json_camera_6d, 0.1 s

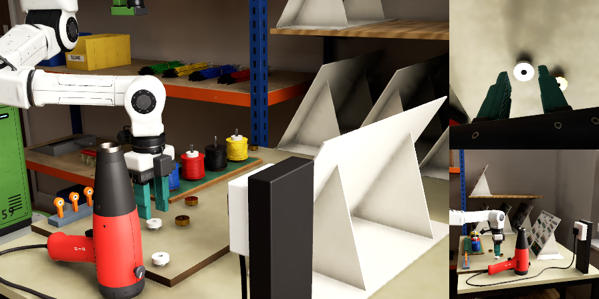R -142 117 1124, 3 96 28, 62 -24 75, 38. Base. Camera 484, -3 -96 -28
{"arm": {"position": [-0.142, 0.117, 1.124], "rotation": [-0.787, -0.151, 0.598, 0.616, -0.241, 0.750], "gripper": 0.038}, "base": [0.000, 0.000, 0.000]}

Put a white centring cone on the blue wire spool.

{"arm": {"position": [-0.142, 0.135, 1.130], "rotation": [-0.787, -0.150, 0.599, 0.616, -0.240, 0.750], "gripper": 0.043}, "base": [0.000, 0.000, 0.000]}
